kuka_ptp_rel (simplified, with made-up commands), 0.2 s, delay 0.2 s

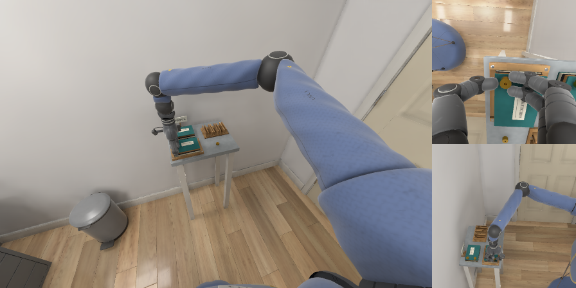R joints 100 8 -100 91 -81 10 162, 748 132 44, 0 0 -100, 98 18 0, 17, tips 0 -22 158, 15 18 160, -15 17 160. Torso joints 562. Base. Camera 141 -13 587, 75 -10 -65, -13 -99 0

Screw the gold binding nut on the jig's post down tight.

PTP_REL {A1 0.04, A2 0.00, A3 -0.06, A4 0.13, A5 0.09, A6 -0.19, A7 -0.10}
GRIP(22.8)
SET_index({index_x 0.0, index_y -0.9, index_z 0.0})
